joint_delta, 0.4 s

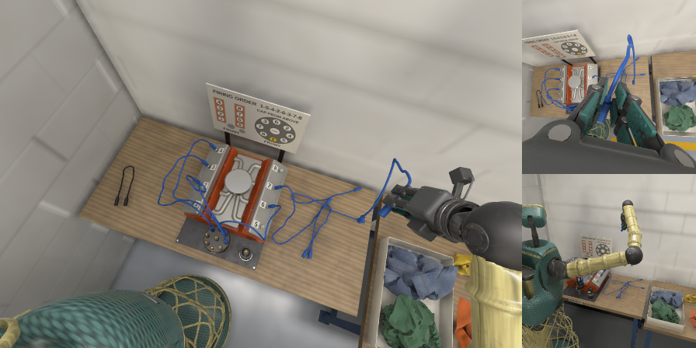R joints 153 69 61 102 -66 -87 -136, 656 -438 789, 43 22 -87, -12 -95 -30, 15. Torso joints 817. Base. Camera 349 -223 1303, 38 14 -91, 46 -88 6

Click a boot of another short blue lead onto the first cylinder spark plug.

R500500500500499500500485 B500500500
